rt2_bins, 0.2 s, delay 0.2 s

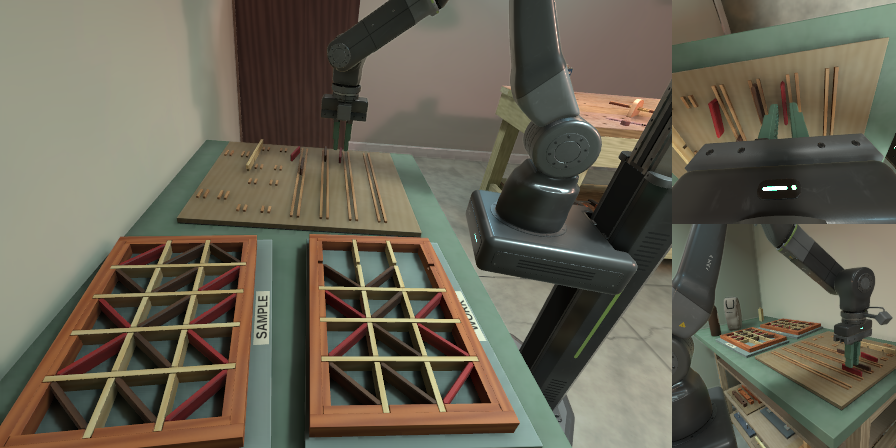R 530 -92 50, 0 0 -100, -99 -16 0, 16. Camera 388 796 368, 13 -84 -53, -98 -20 8

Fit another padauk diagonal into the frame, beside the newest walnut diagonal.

0 127 128 127 128 128 128 219
